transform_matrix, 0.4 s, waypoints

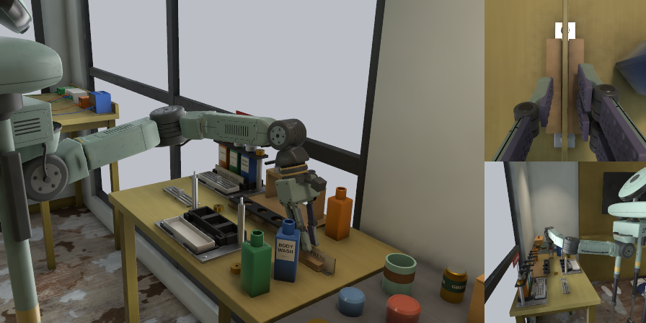R 578 -514 42, -10 -36 -93, -97 26 0, 22. Camera -271 -987 545, 75 59 -32, 62 -78 2
matrix: -0.241 -0.966 -0.097 0.578 -0.897 0.260 -0.358 -0.514 0.371 0.000 -0.929 0.042; gripper: 0.022

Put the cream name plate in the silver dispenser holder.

matrix: -0.246 -0.964 -0.098 0.578 -0.896 0.265 -0.357 -0.514 0.371 0.000 -0.929 0.042; gripper: 0.000
